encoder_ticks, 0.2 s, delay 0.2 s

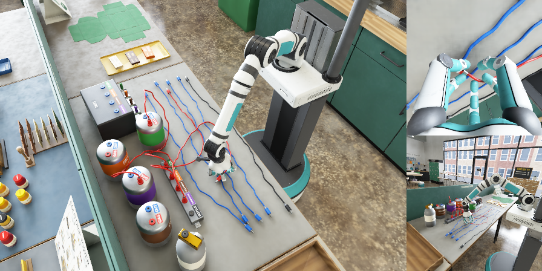R joints -25 58 82 3 54 -154, 548 244 32, -25 -7 -97, -97 7 24, 35, tips 0 -27 144, 23 -8 144, 15 20 144, -15 21 144, -25 -8 144. Torso joints 747. Base. Camera 1008 910 1285, -30 -56 -78, -88 47 0
1761,2713,2986,2086,2658,299,35,0,-27,144,23,-8,144,15,20,144,-15,21,144,-25,-8,144,747,0,0,2048

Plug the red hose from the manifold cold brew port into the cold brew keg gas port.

1760,2719,2987,2086,2650,299,45,0,-31,146,29,-10,147,19,25,147,-18,25,147,-30,-10,147,747,0,0,2048
